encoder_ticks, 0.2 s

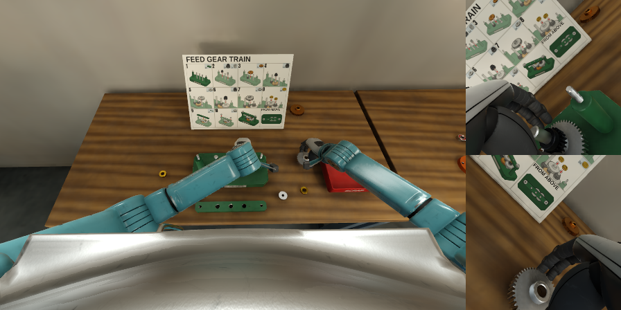R joints 15 42 -42 90 16 -46 44, 444 -293 42, -1 0 -100, 100 0 -1, 58, tips 16 10 124, 24 83 125, 7 83 125. L joints 25 -1 -61 83 -12 -78 63, 413 -44 94, 0 1 -100, -100 -1 0, 40, tips 15 -20 124, 24 -74 125, 7 -74 126. Torso joints 516. Base. Camera 86 -1 696, 50 -1 -87, -1 -100 0
2220,2522,1571,3067,2235,1530,2546,58,16,10,124,24,83,125,7,83,125,2335,2034,1358,2992,1908,1157,2762,40,15,-20,124,24,-74,125,7,-74,126,516,0,0,2048

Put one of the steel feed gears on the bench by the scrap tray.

2215,2492,1566,3011,2209,1571,2545,43,16,32,121,23,72,124,6,72,123,2331,2035,1358,2982,1904,1171,2767,40,15,-19,124,23,-74,125,6,-75,125,516,0,0,2048
